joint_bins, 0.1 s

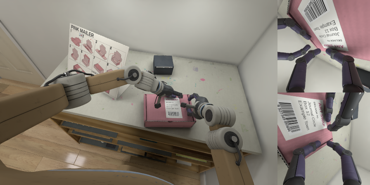R joints 8 -7 -16 95 4 -61 8, 494 -116 91, 65 22 -73, 75 -4 66, 15, tips 0 -16 145, 0 16 147. L joints 54 4 -69 52 -34 -12 9, 516 -52 90, 36 -63 -68, 28 77 -57, 13, tips 0 14 144, 0 -16 147. Torso joints 592. Base. Head 16 53. Camera 80 21 653, 58 16 -80, 27 -96 0

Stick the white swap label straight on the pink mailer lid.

130 128 129 126 127 129 128 73 128 129 128 128 128 128 128 126 127 123 131 132 125 65 128 128 128 128 128 128 128 128 128 128 128 128
